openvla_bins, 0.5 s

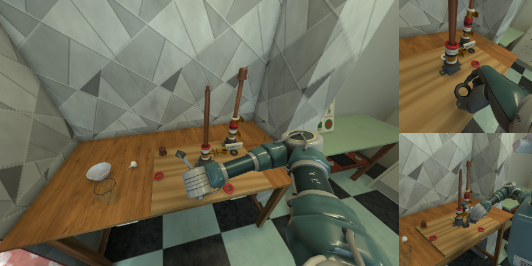R 5 194 591, -28 55 78, 75 -38 54, 29, tips 15 17 124, 15 77 125, 6 45 63, -10 42 56, -22 42 51. Base. Head -25 35. Camera 610, 0 -81 -58

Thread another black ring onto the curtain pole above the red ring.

149 43 92 129 113 116 37 128 128 128 128 128 128 128 128 128 128 128 128 128 128 128 128 128 128 128 128
